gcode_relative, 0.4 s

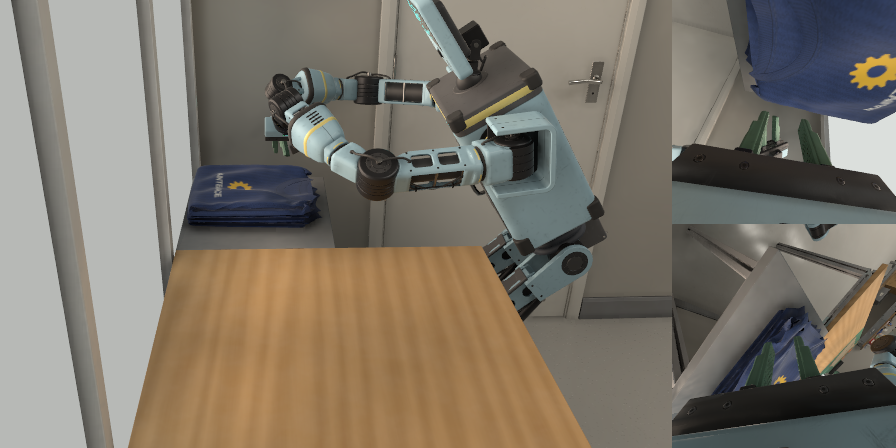R 611 -189 97, -19 67 -72, -79 33 52, 28. L 627 -31 163, 2 -61 -79, 100 3 0, 42. Base. Camera 610 1840 874, -6 -89 -45, -100 5 3

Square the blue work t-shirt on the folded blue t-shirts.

T1 G91 G1 X5.0 Y-0.7 Z6.8 A3.5 B10.0 C-8.6 S32.5
